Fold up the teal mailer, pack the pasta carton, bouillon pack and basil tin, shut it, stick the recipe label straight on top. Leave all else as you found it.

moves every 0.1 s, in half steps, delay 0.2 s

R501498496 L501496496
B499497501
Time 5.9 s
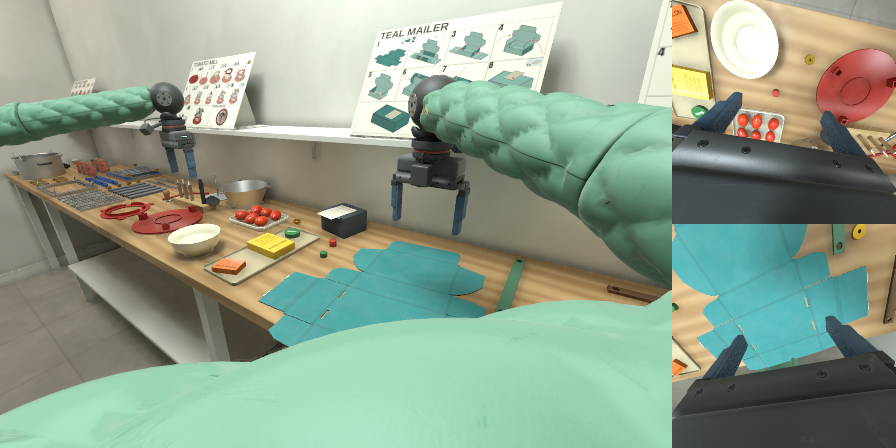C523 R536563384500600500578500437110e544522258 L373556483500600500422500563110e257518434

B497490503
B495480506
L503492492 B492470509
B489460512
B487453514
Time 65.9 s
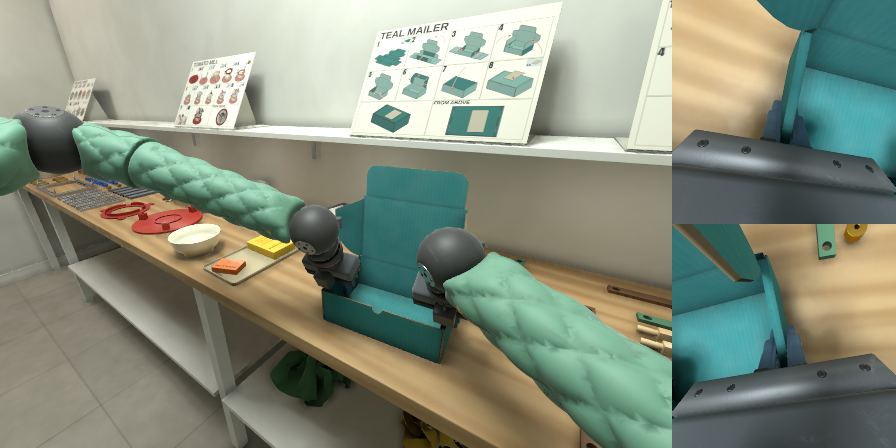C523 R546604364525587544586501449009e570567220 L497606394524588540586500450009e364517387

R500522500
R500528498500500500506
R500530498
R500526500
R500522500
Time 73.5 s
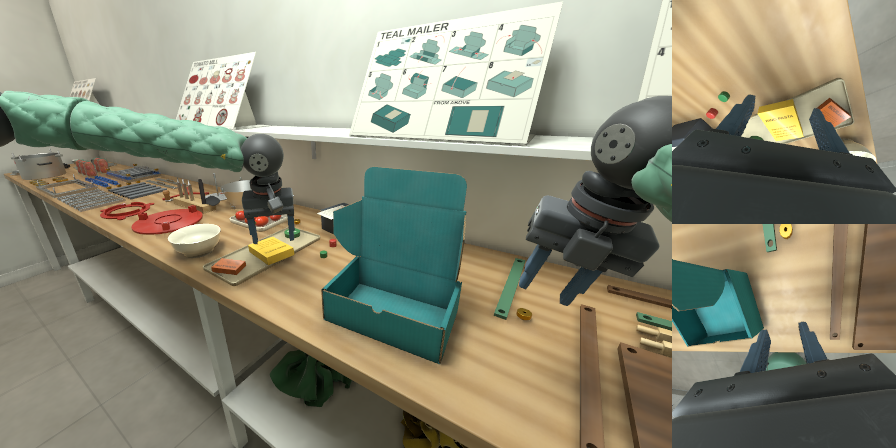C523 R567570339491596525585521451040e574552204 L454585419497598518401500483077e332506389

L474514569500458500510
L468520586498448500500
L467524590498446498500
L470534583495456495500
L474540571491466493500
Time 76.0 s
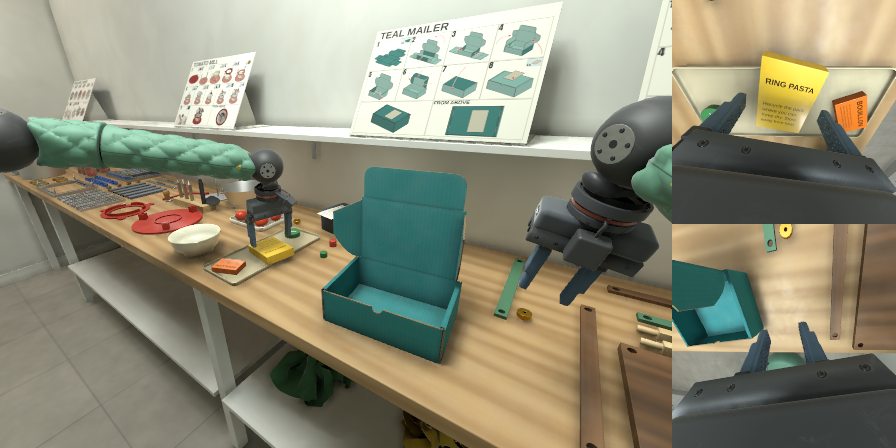C523 R567570339491596525584521451040e574552203 L445601447494599509423500436100e334517391

L498532500
L496520499
hold
hold
L498496498
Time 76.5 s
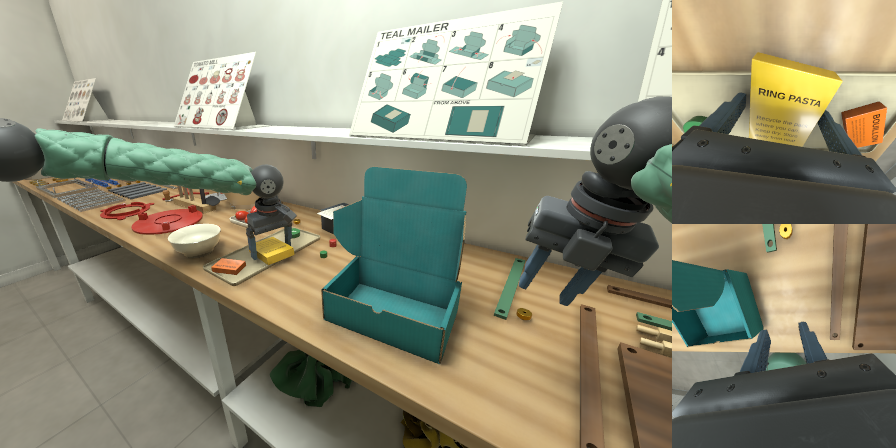C523 R567570339491596525584521451040e574552203 L444609447494599508423500436100e334521392

hold
L498498500500500500474
hold
hold
hold
L498494498
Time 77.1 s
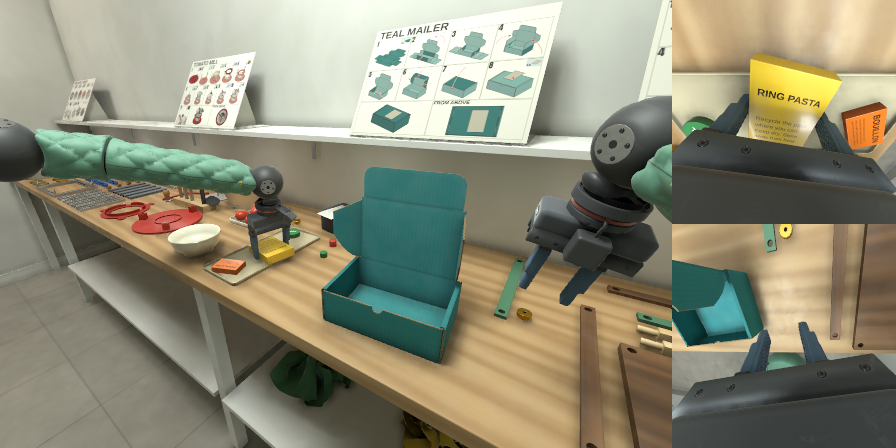C523 R567570339491596525584521451040e574552203 L444608447494599508423500436084e334521392

L498482498502500500500
L499464496504502503500
L499440478507510505500
L504426454509520507500e511458493
L518434428507534505500e509462493
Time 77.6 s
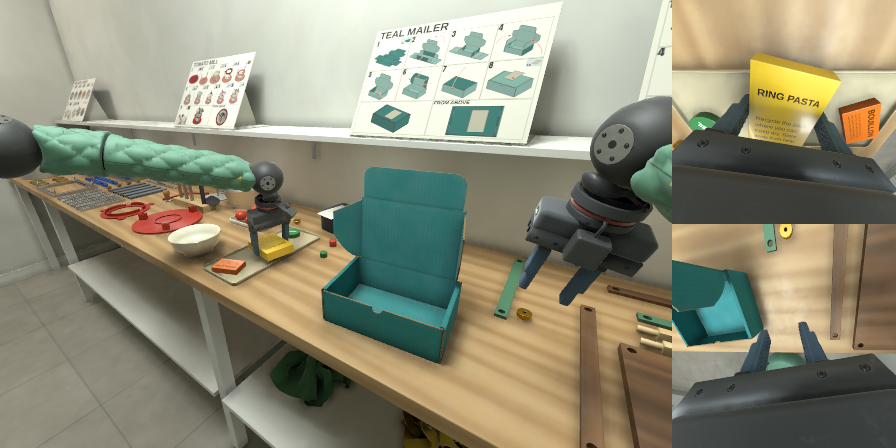C523 R567570339491596525584521451040e574552203 L444602445492599512421501439083e333517391

L529452409502548502500e509476495
L534464402500554502500e508488497
L536464404498554500500e512490498
L542468403498554500500e523490497
L548476402500554500500e533494499
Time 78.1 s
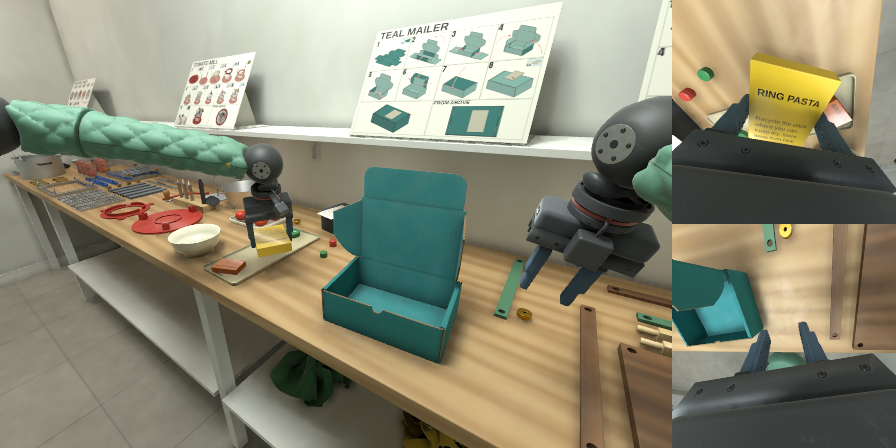C523 R567570339491596525584521451040e574552204 L452589423496598518403500476083e332508389

L558482405500552500500e549498499
L563488408500548500500
L565494410500546500500
L565494410498546500500
L565492410498546500500e569508496
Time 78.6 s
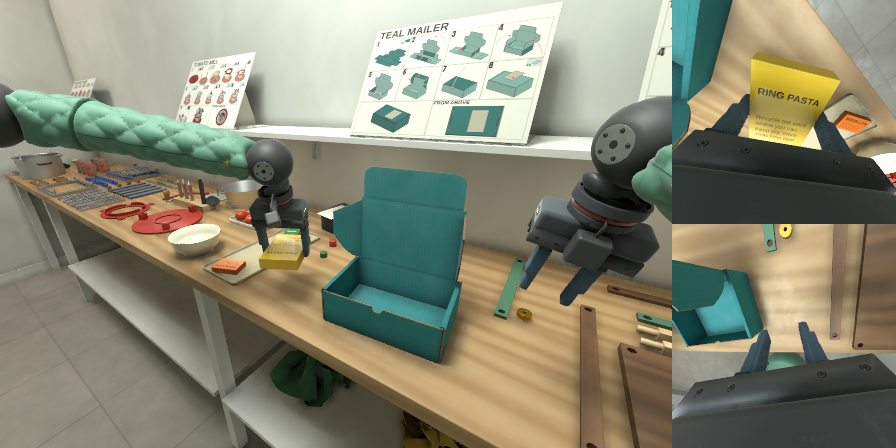C523 R567570339491596525584521451040e574552204 L468586398504598518403500523083e341505388

L565494414500542500500e576506492
L577496426500528500500e586510490
L591500440e605514484
L596502449e610516479
L595502459e609520475
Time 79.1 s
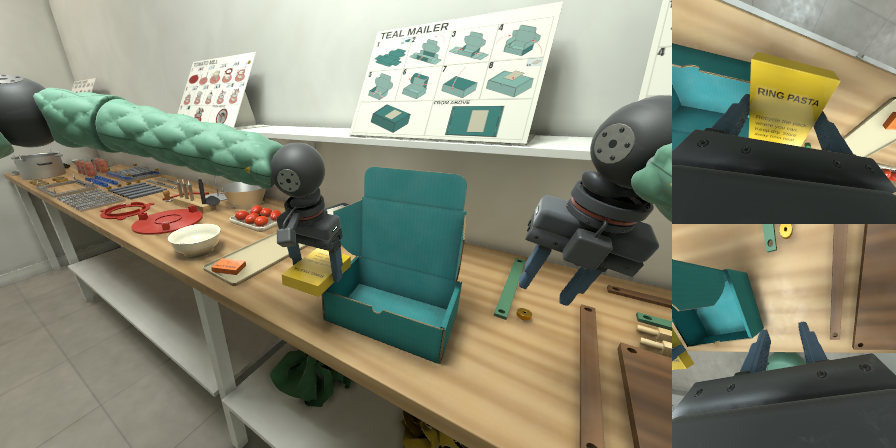C523 R567570339491596525584521451040e574552204 L489585377508598515414500551083e361505386

L595504501e600532476
L591506541e592538477
L553504542
L514500518
L495494503
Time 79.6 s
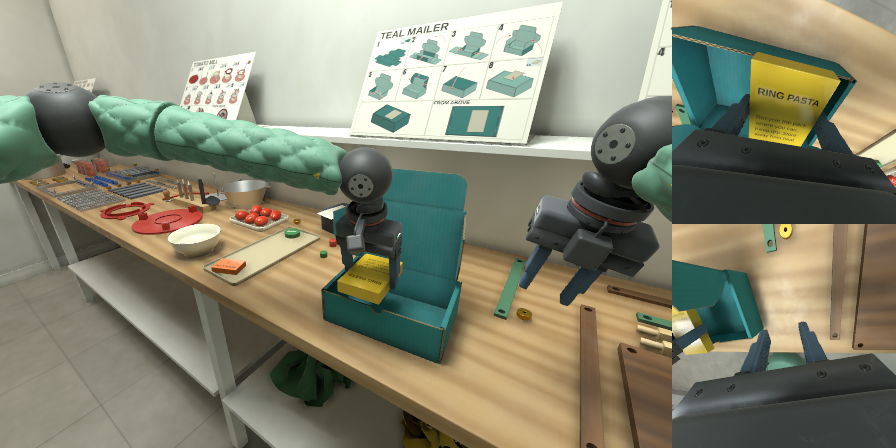C523 R567570339491596525585521451040e574552204 L512588378508599515414499550083e383509380

hold
hold
hold
L500498502
hold
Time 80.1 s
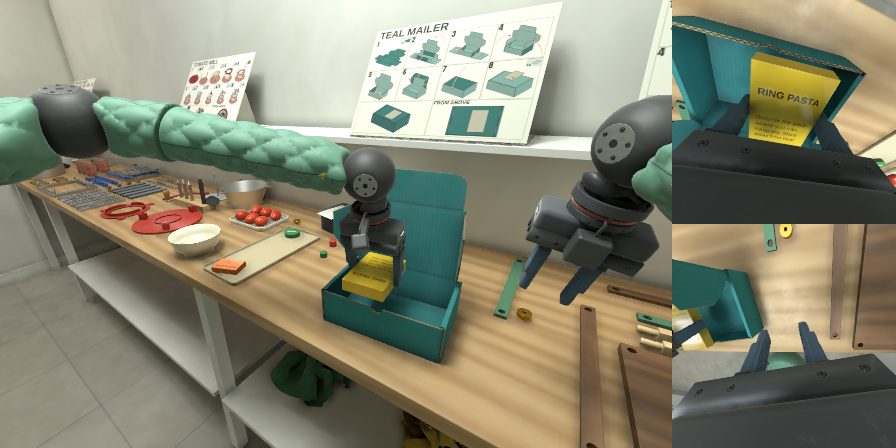C523 R567570339491596525584521451040e574552204 L512588378509598515414500550083e383509380

hold
L496496499
hold
hold
L509508511500500498504
L517522521
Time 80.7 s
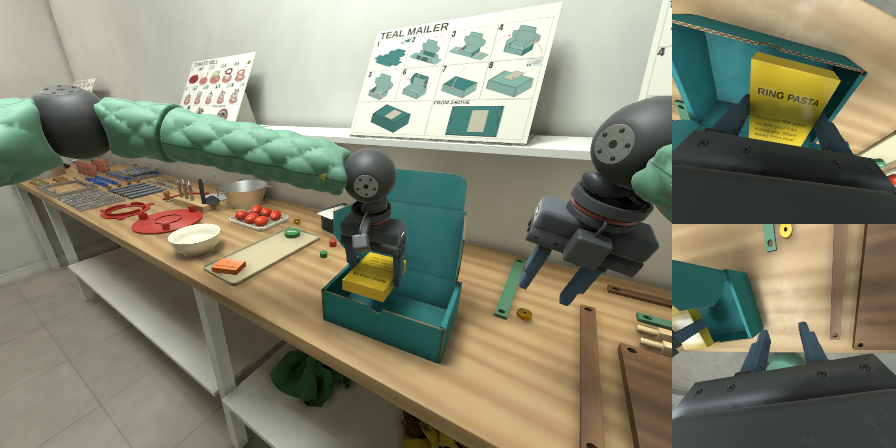C523 R567570339491596525584521451040e574552204 L512588379509598515414500550083e383510380

L512546516
L503566505
L498574500
L496570499
L496548497
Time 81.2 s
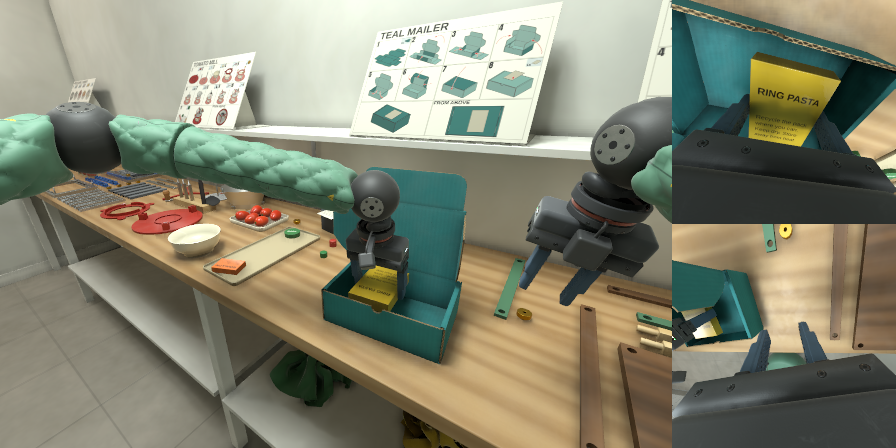C523 R567570339491596525585521451040e574552204 L515602382509598515414500550084e386518381

L498524498500500500510
L498508498500500500508
hold
hold
hold
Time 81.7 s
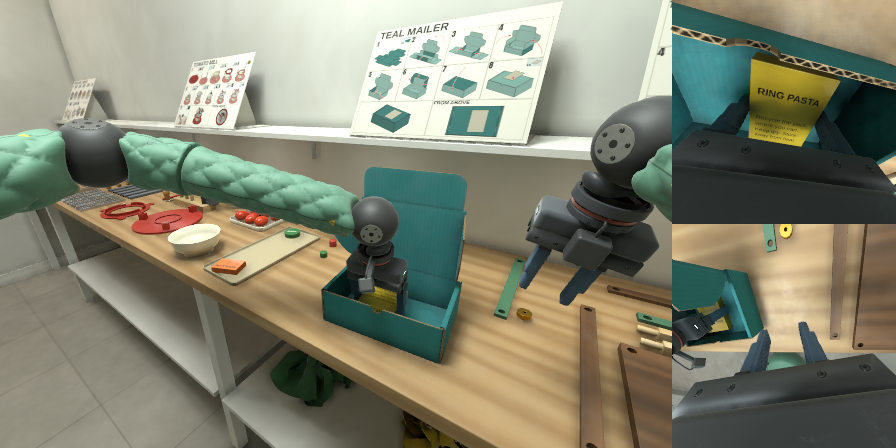C523 R567570339491596525584521451040e574552204 L515610382509598515414500550092e387523381

hold
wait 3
L496494499
hold
hold
hold
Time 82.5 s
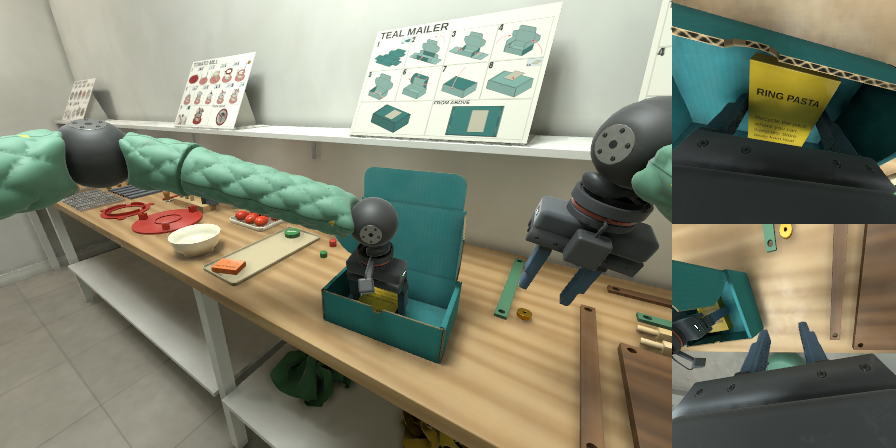C523 R567570339491596525584521451040e574552204 L515609382509598515414500550092e387522381

L498466498
L495432495e507472493
L484402486
L467392475
L435406487
L404436507
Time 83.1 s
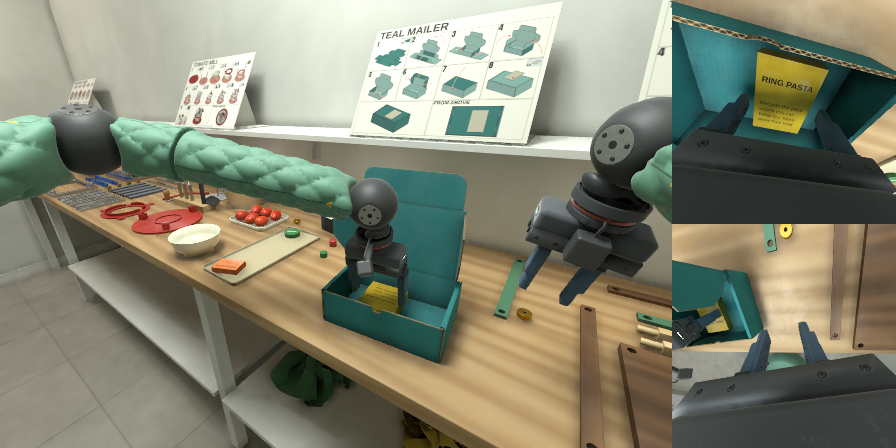C523 R567570339491596525585521451040e574552204 L513595380509598515414500550092e382511381

L387464529
L383482542500498500497e404492523
L380492550500486502497
L384494552498470502500
L386504563498442502494
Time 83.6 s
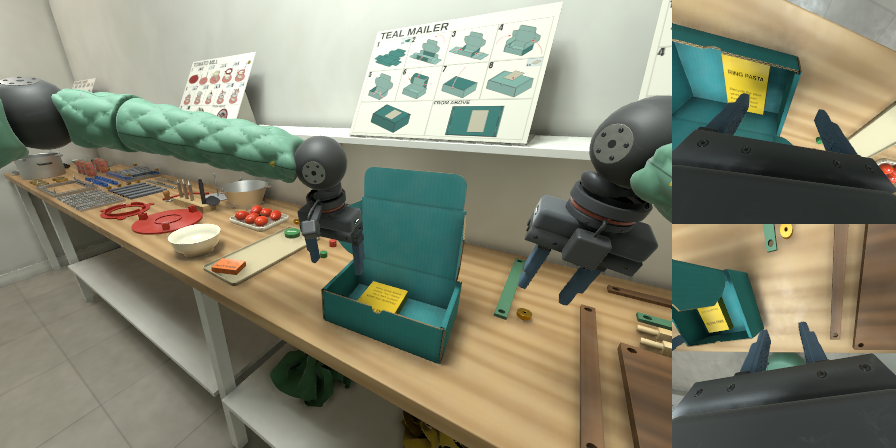C523 R566570339491596525585521451040e574552204 L487582385510598516413500549089e354504387

L387510569500418500488e434504507
L391512570500408500500e445498502
L389512569500404500493e445502502
L392512568500406500500e449510503
L392512568500406500494e449516503
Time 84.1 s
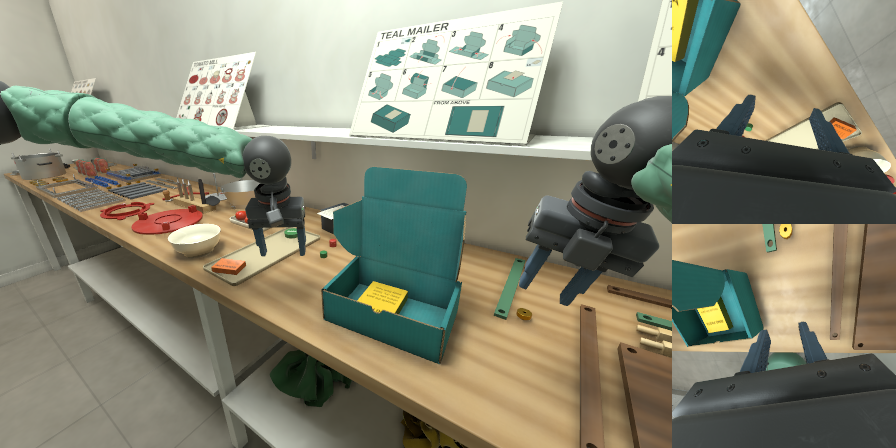C523 R567570339491596525584521451040e574552204 L457585403498598518401501485070e332503388

L389516569500404500500e449516501
L394520568500406500500e454516500
L400530565498412500500
L407540560500418500500
L438538536500448502500
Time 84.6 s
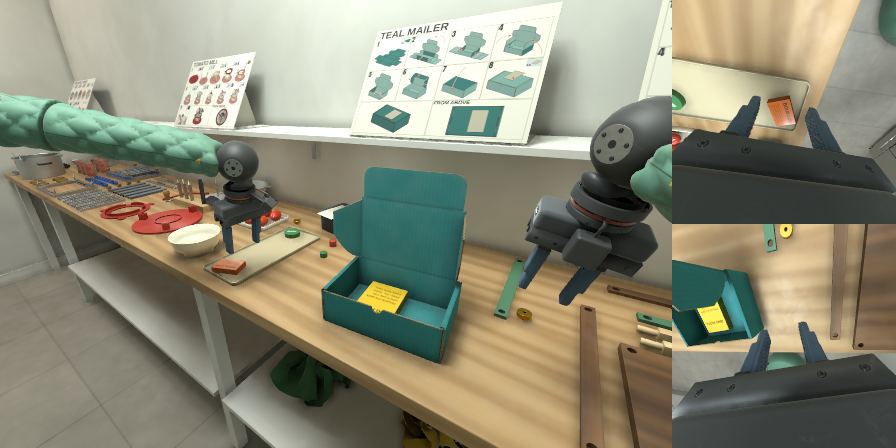C523 R567570339491596525585521451040e574552204 L429590421486599510447501415064e315506388

L478524511
L498512500
L500502498
hold
hold
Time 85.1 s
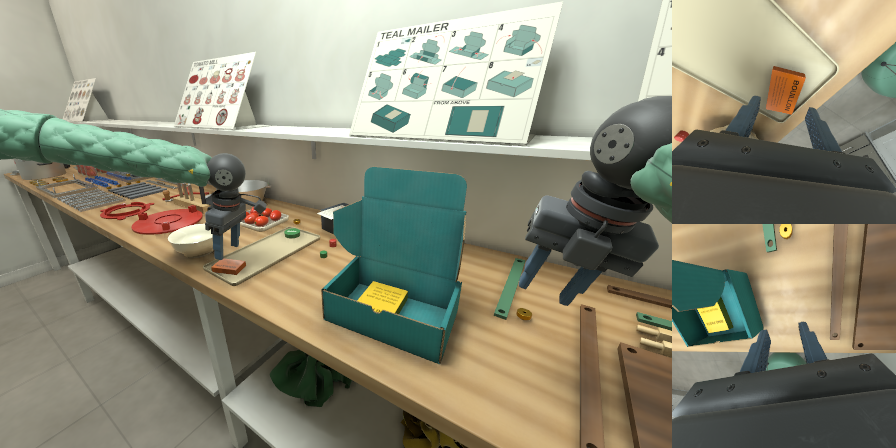C523 R567570339491596525584521451040e574552203 L419597428483598504476500403064e311510388

hold
hold
hold
L498500498
hold
hold
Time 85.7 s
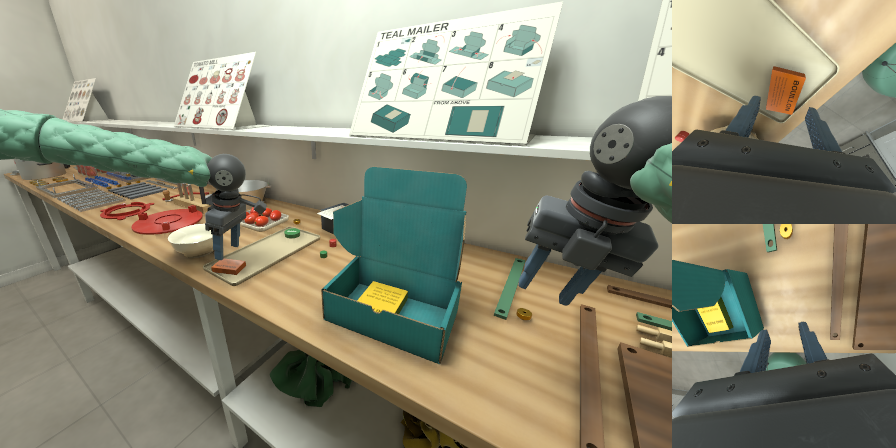C523 R567570339491596525585521451040e574552204 L420597428483598504476500403064e311510388

hold
L506514499500500498500
L514532498
L510544497e537526511
L504542499e529520508
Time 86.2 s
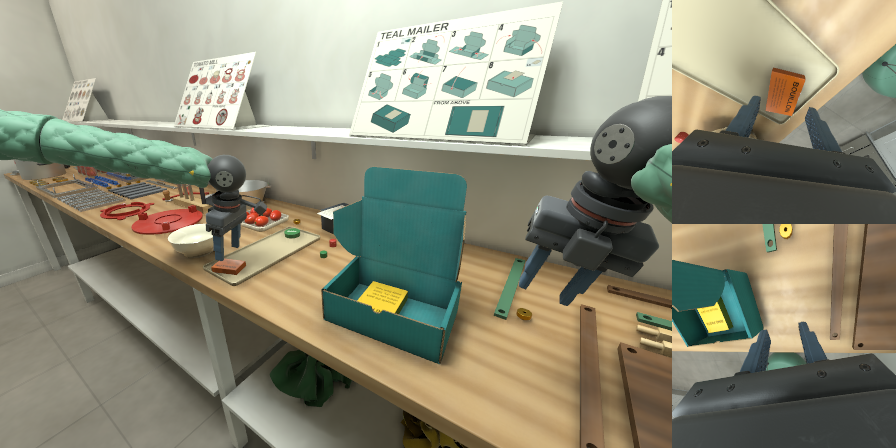C523 R567570339491596525584521451040e574552203 L421600427484599504476500403064e313512389

L498532498e521520507
L496518497
L496508499
hold
hold
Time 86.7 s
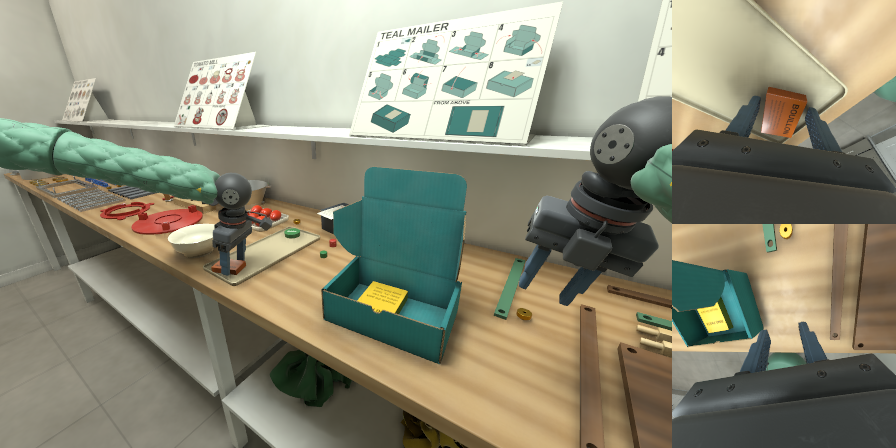C523 R567570339491596525585521451040e574552203 L422609427484599504476500403064e315514390

hold
L498496500500500500478
hold
hold
hold
hold
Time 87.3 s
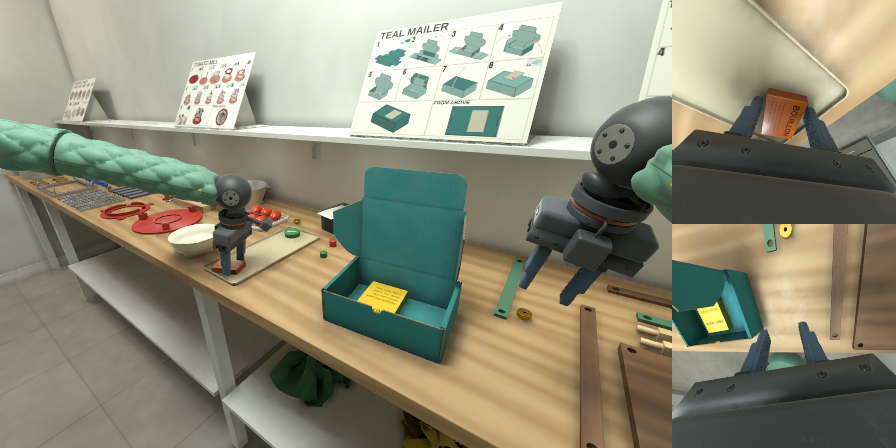C523 R567570339491596525584521451040e574552203 L422609427484599504476500403049e315514390

hold
L499474494500504500500
L502434484500512500500
L516416470500528500500
L539434455500552500500
L558456448500568500500e544484502
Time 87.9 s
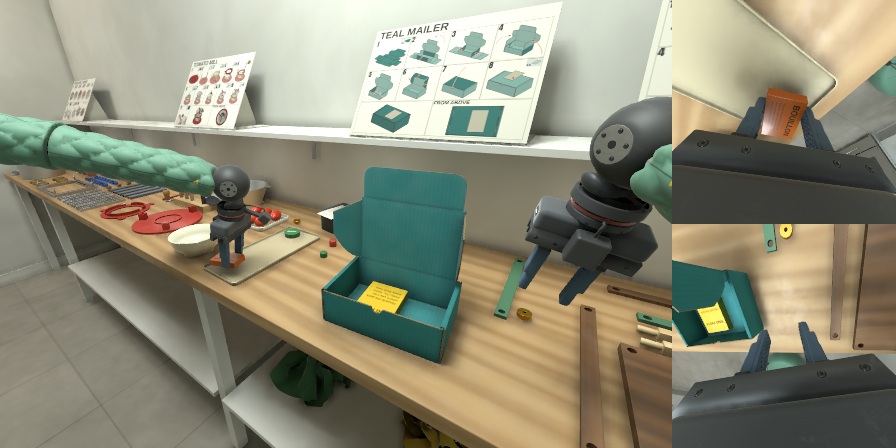C523 R567570339491596525585521451040e574552203 L423599424484599506466500406049e314510389

L564464448500572500500e548482501
L562464448500572500500
L558460448500572500500
L567464441500574500500
L579478438500572500500
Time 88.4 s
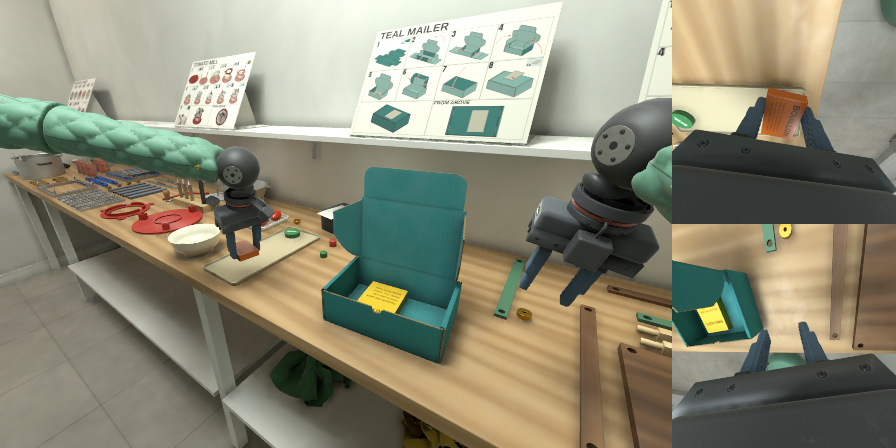C523 R567570339491596525584521451040e574552204 L440588410491598515415500447049e322504388

L592488436500572500500e576506505
L598492433500574498500e585504502
L598492433500572498500e585508500
L597492431500572500500
L599494431500566500500
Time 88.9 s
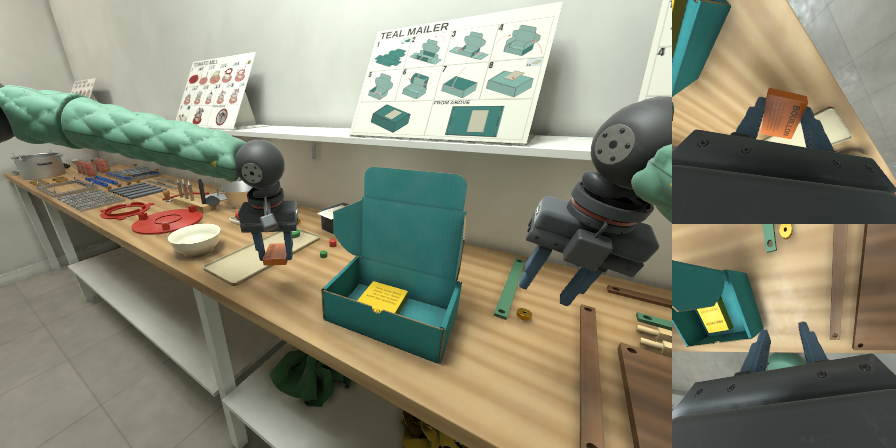C523 R567570339491596525584521451040e574552204 L465585393502598517401500512049e339503388

L600494433500552498500
L602496438500532498500e605514486
L606498438500514498500e618510478
L605498440e621514473
L605500440e624520467
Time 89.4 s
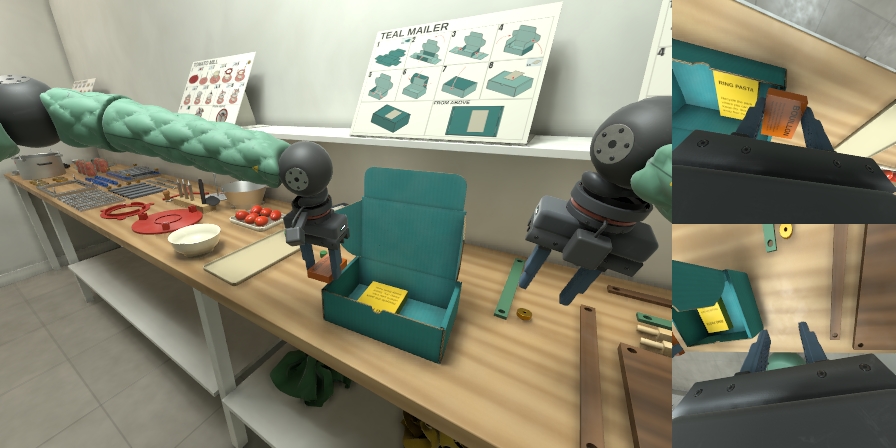C523 R567570339491596525584521451040e574552204 L493585376509598515413500550049e364505385

L603498442e618520462
L605496440e621524456
L595500457e607524456
L579508485
L550508505
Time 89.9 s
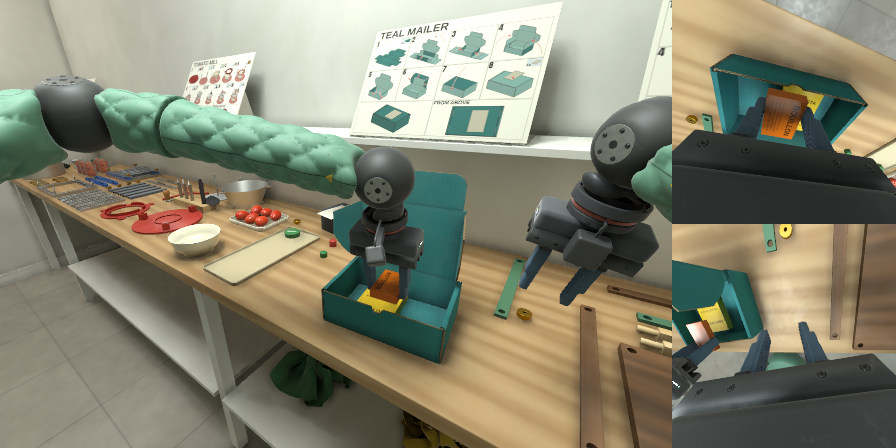C523 R567570339491596525585521451040e574552204 L521586361509598515413500550049e393507375

L521502507
L499496504
hold
hold
hold
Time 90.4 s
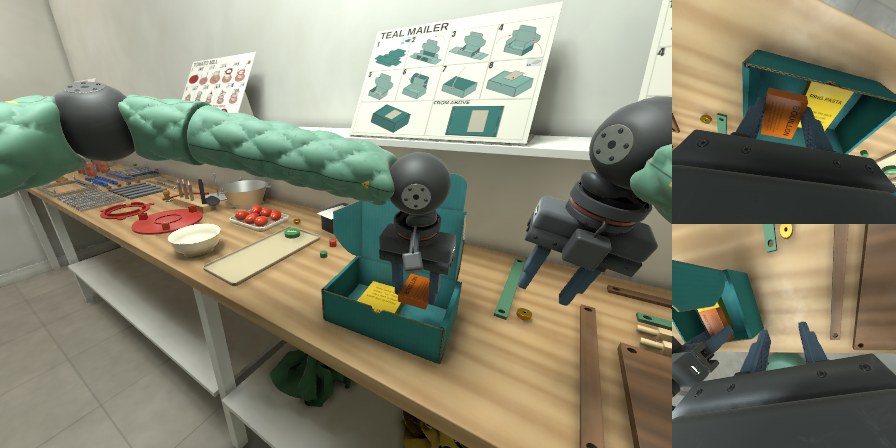C523 R567570339491596525585521451040e574552204 L528587362510598515413501550049e399509372

L504512503500502502500
L509530507
L505552505
L500566500
L496572499
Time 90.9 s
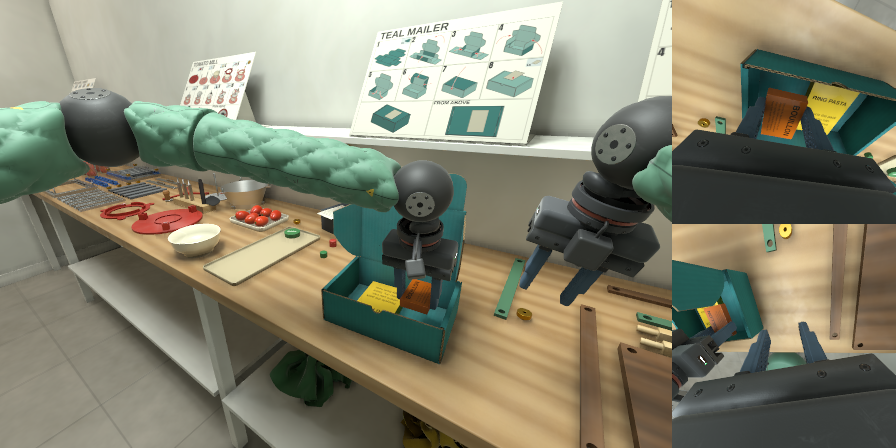C523 R567570339491596525584521451040e574552204 L530594363508599515414500551049e401513372

L496570499
L496552499
L498524498500500500510
L498506500500500500508
hold
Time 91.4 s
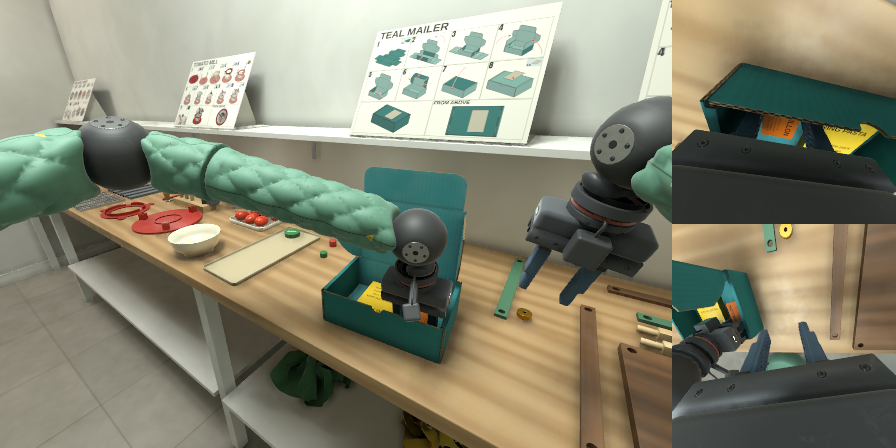C523 R567570339491596525584521451040e574552204 L530609363508599515414500551049e403522372

hold
hold
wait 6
L496494499
hold
hold
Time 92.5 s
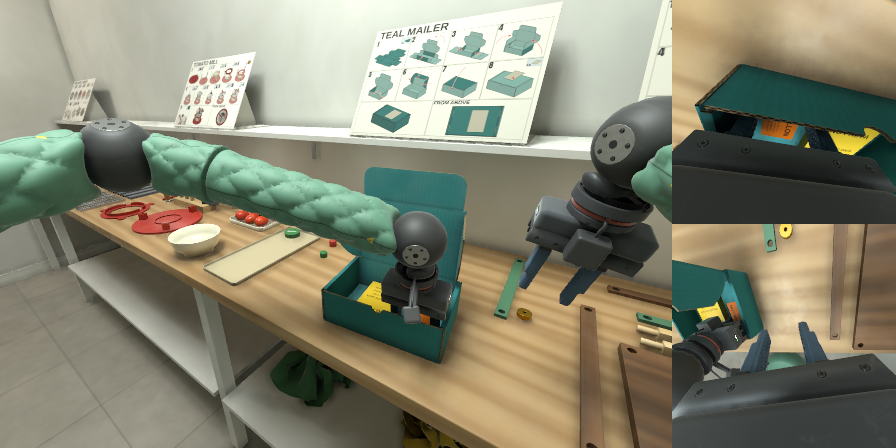C523 R567570339491596525584521451040e574552204 L530610363508599515414500551057e403522372

hold
L498466498
L498432500
L492398503
L479388509e486450498
L448408525
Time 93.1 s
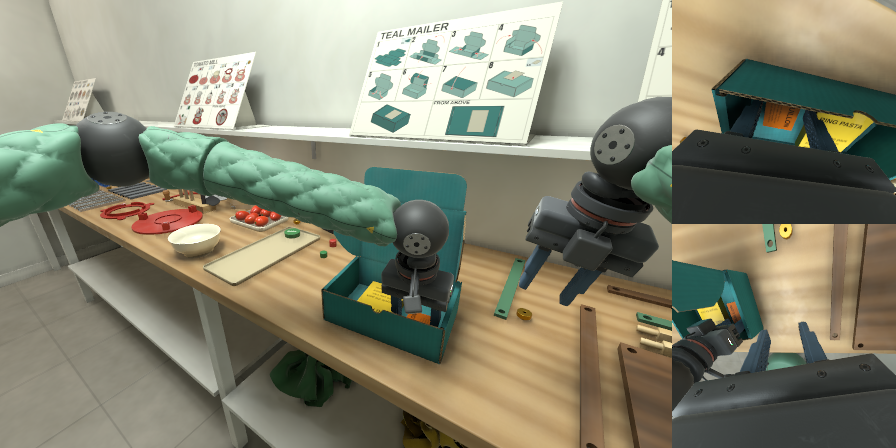C523 R567570339491596525584521451040e574552204 L530600363509599515414500551057e401516372

L413440542
L391470555
L385484557
L383492556
L383492556e405500529
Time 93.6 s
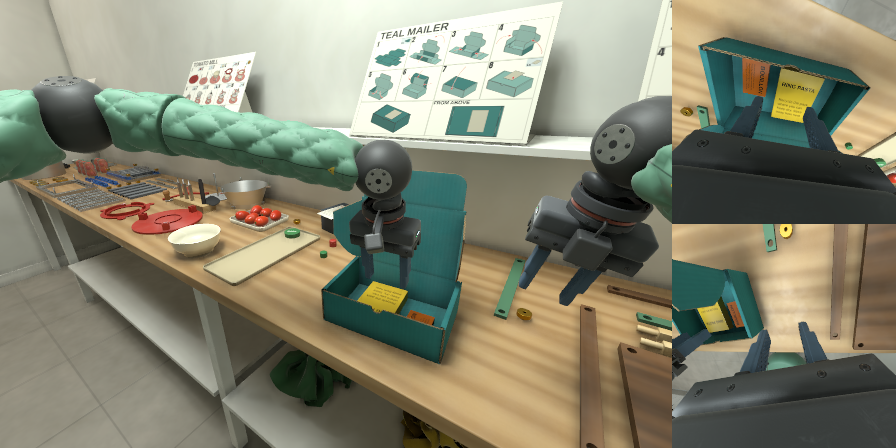C523 R566570339491596525585521451040e574552204 L511583373509598515414500551057e378506381

L381492558e402498525
L386492561
L413498585
L444506609500500502504
L465510622
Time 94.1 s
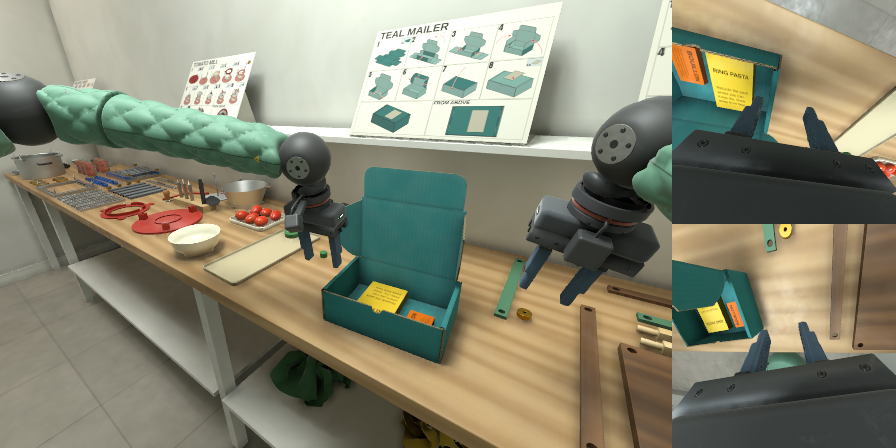C523 R567570339491596525584521451040e574552204 L481581389509598515414500551057e349505388

L469510623502500500506
L467506623e495524505
L462506624
L464506626
L467508623500500500504
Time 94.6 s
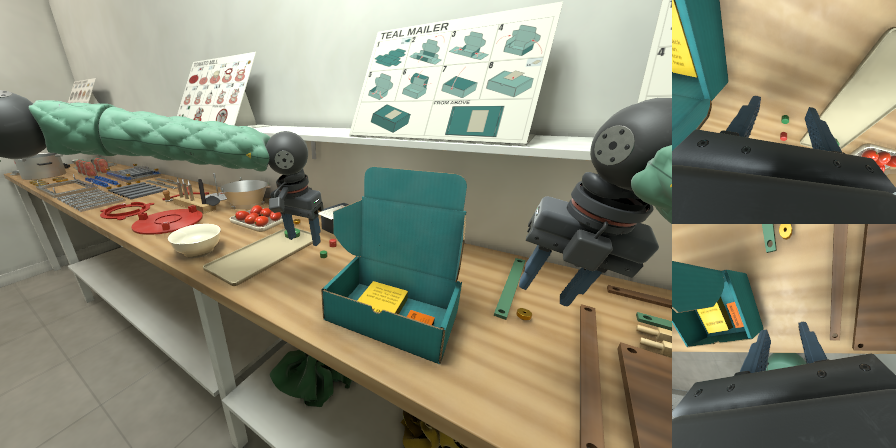C523 R567570339491596525584521451040e574552204 L471585422508599515414499551063e342511390

L466506625
L467508623
L465514622
L467520621
L467528619
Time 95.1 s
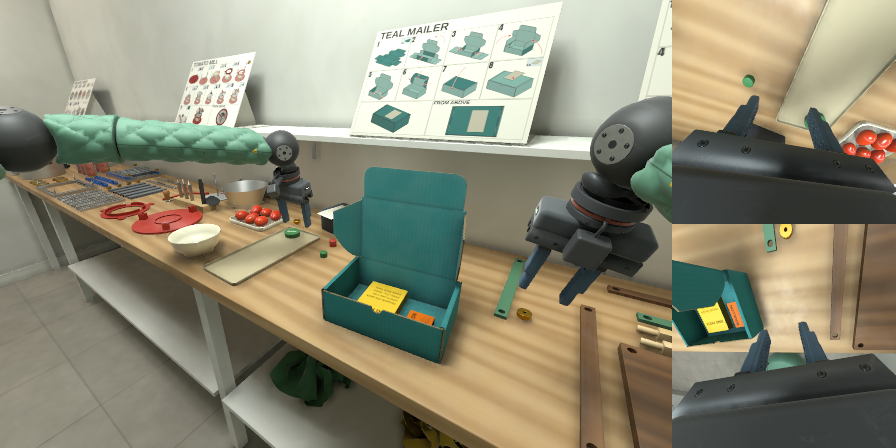C523 R567570339491596525584521451040e574552204 L463587456508599514414500551067e345519391

L471532607
L481530566
L493522521
L498508500
L499500496
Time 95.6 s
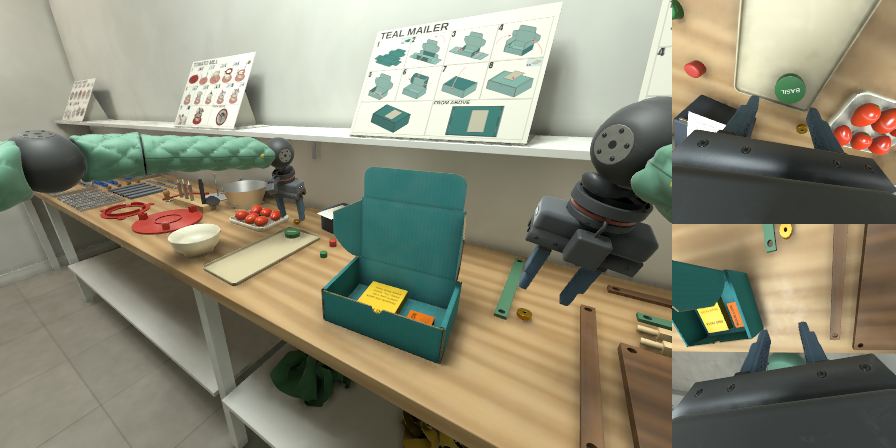C523 R567570339491596525584521451040e574552203 L456596481508599514414500551067e354528391

hold
hold
hold
L498498498
hold
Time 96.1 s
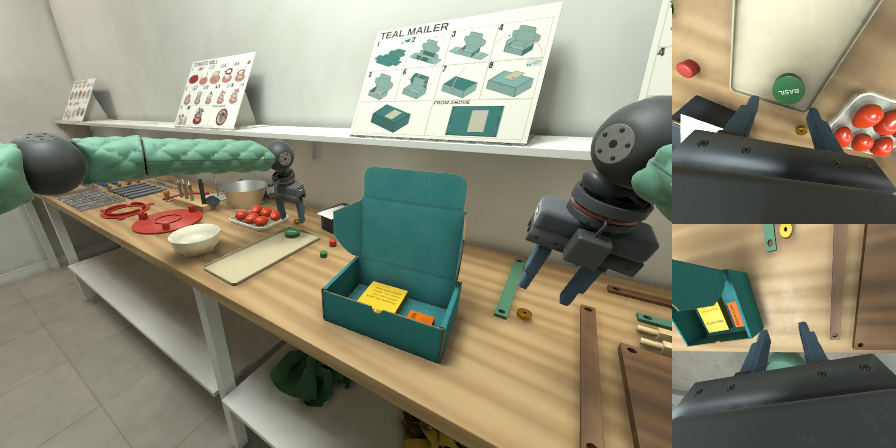C523 R567570339491596525584521451040e574552203 L456597481508599515414499551067e354528391

L497498495
hold
hold
hold
L492516501e527518496
L486536502500498498500
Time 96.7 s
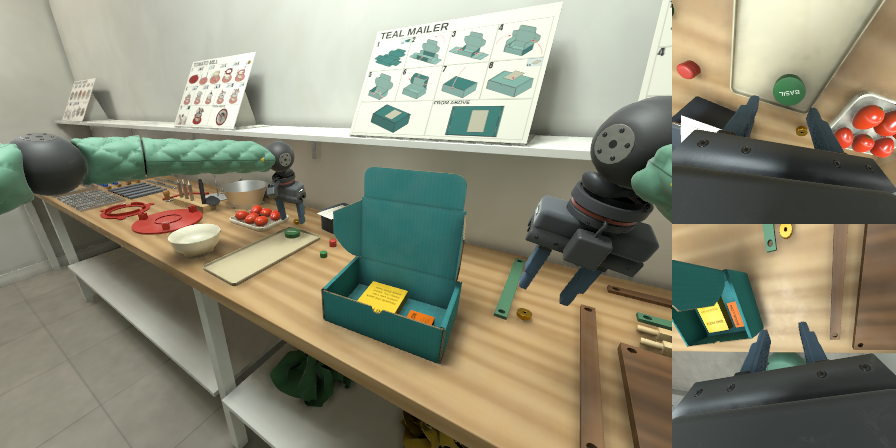C523 R567570339491596525584521451040e574552203 L457597480508599515414499551067e353528391

L488546502
L492546501
L496534497
L496520497
L496508497
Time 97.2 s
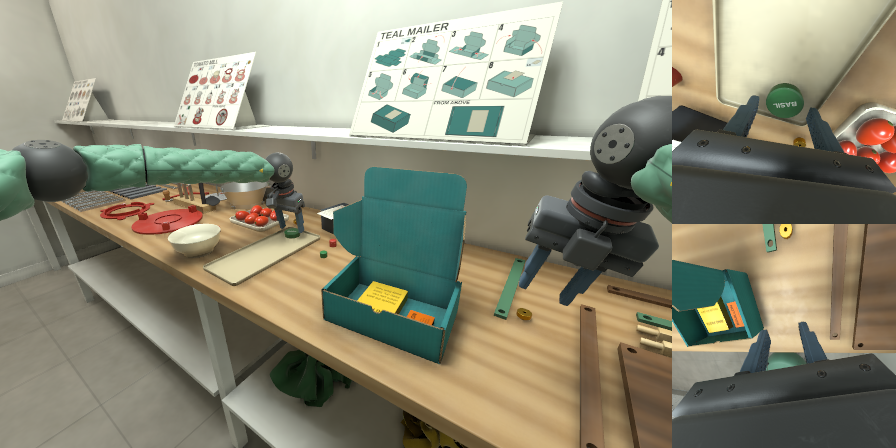C523 R567570339491596525585521451040e574552203 L455607481509598515413500550067e353533391

hold
hold
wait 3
L498496500
hold
hold
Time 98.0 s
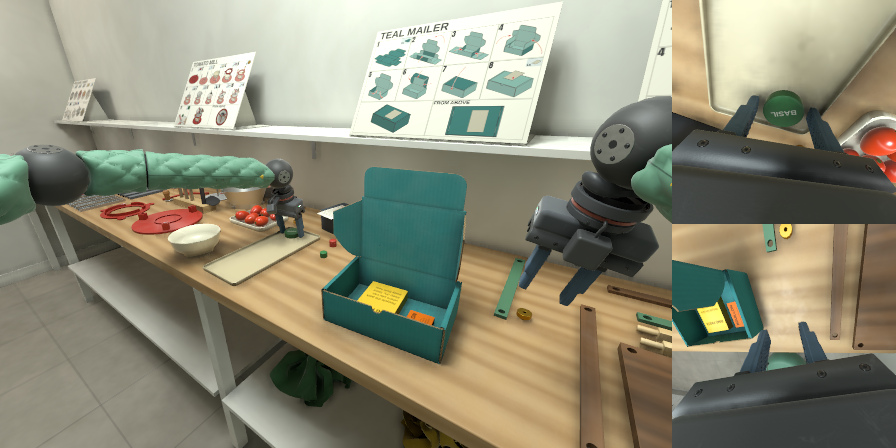C523 R567570339491596525584521451040e574552203 L455610481509598515413500550067e353534392

L496496497
hold
L496496497500500500479
hold
hold
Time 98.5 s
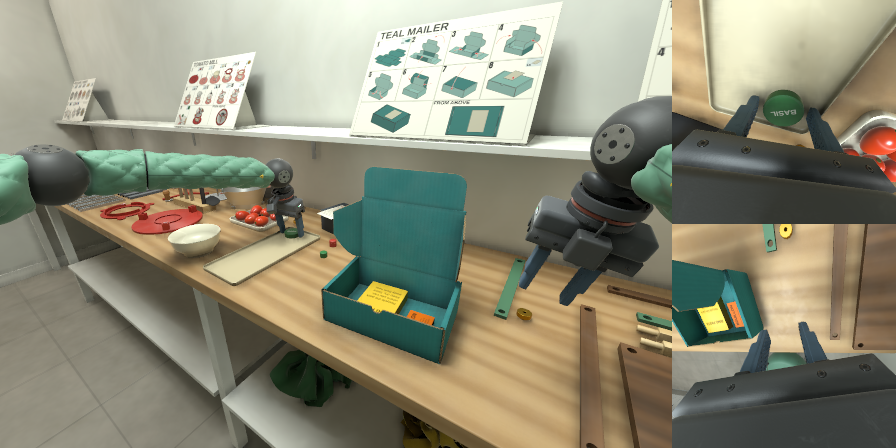C523 R567570339491596525584521451040e574552203 L455609481509598515413500550067e353534392

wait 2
L498496500500500500494
L497474492
L495436477
L497420451
L502434417
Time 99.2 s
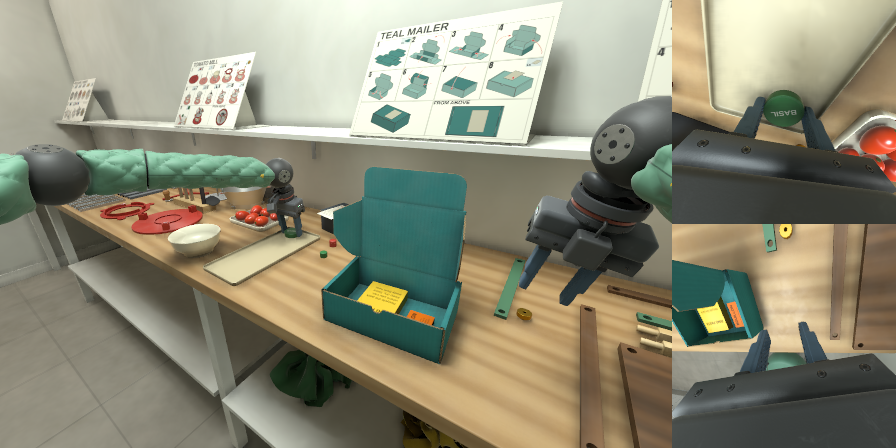C523 R567570339491596525584521451040e574552203 L455606480509598515413500550052e350530392

L509460394
L512468387e478472499
L514470387
L514468387
L514468389
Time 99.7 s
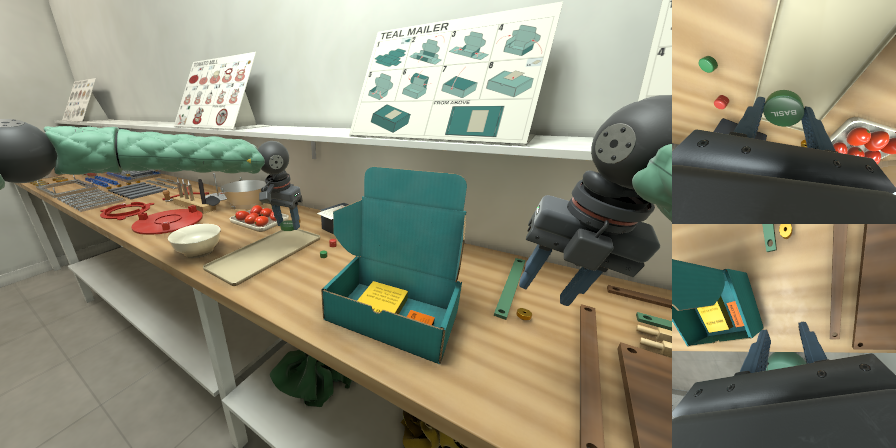C523 R567570339491596525584521451040e574552203 L457593456509598516413499550052e337518391

L518470389
L528476387e519484497
L538488390e535486497
L548492392e547492496
L549494394e551498497
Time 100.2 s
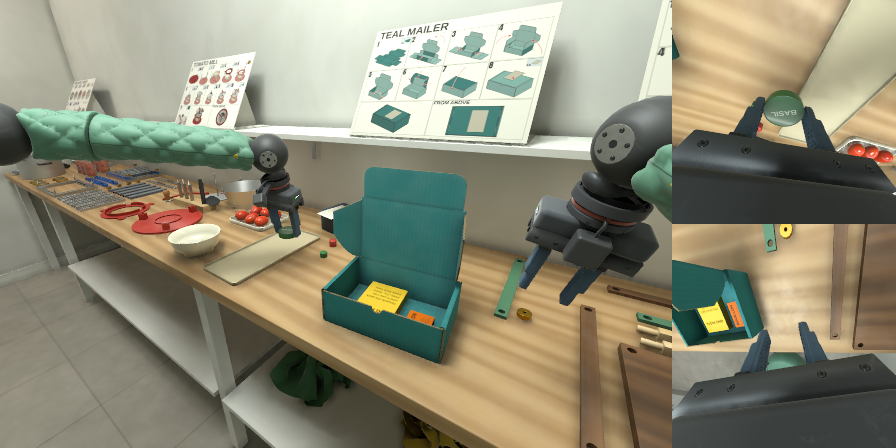C523 R567570339491596525584521451040e574552203 L463586427509598516413500550052e336511390

L547496394e555496496
L547494394e559494494
L547492396e564496493
L549492394e568496491
L559496409e578502489
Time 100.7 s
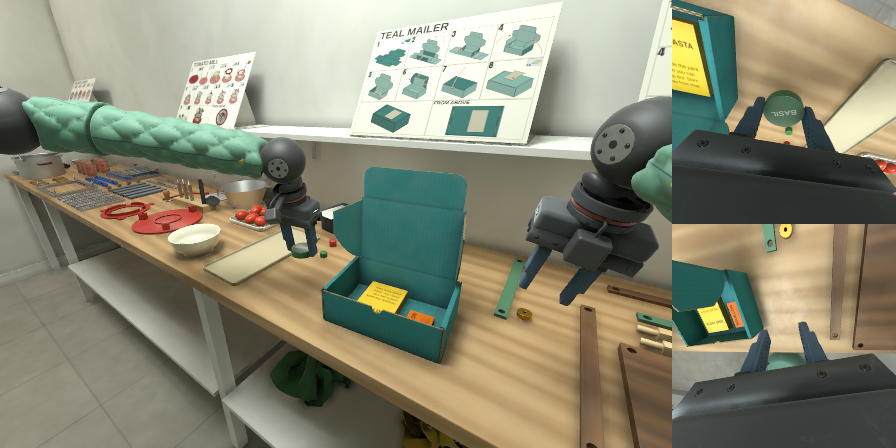C523 R567570339491596525585521451040e574552204 L476585398508598515413500550052e348507388

L581500427e599510484
L595502441e616516478
L600502447e615516474
L596502467
L587506502
